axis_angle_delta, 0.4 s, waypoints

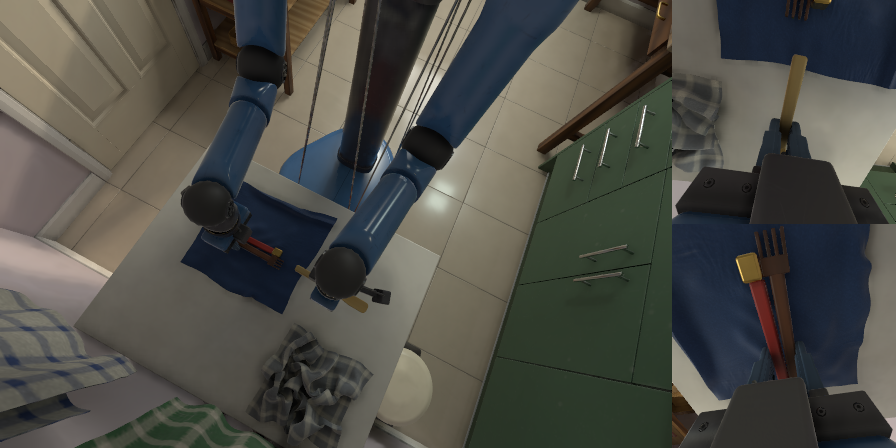R 520 -93 814, 0 0 -100, 100 0 0, 29. L 528 149 848, 0 0 -100, -100 5 0, 13. Base. Camera 605 140 1521, -30 -6 -95, -45 89 8

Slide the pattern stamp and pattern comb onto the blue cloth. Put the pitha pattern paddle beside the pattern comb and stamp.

right position: 0.0 0.8 -1.8; rotation: 0.51 -0.30 -0.81 0.3; gripper: 0.0
left gripper: 0.1
base: 0.0 0.0 0.0
